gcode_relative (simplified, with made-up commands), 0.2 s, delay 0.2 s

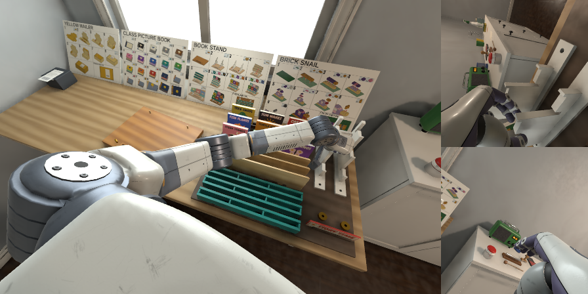R 501 -405 287, 53 0 -85, 85 0 53, 96, tips 15 -12 123, 21 106 124, 4 106 125, -13 107 122, -28 104 102. L 708 -49 106, 58 17 -79, -28 96 0, 26, tips 15 -27 125, 23 -67 125, 6 -67 125, -10 -40 66, -21 -39 60. Base. Head 37 52. Camera 110 45 661, 49 36 -79, 60 -80 0

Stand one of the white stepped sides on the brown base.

T2 G91 G1 X0.2 Y-0.5 Z-0.8 A0.0 B0.0 C0.0 S9.5
T2 M100 (thumb) 0.1 -3.4 0.0
T2 M100 (index) 0.0 3.8 0.0
T2 M100 (middle) 0.0 3.8 0.0
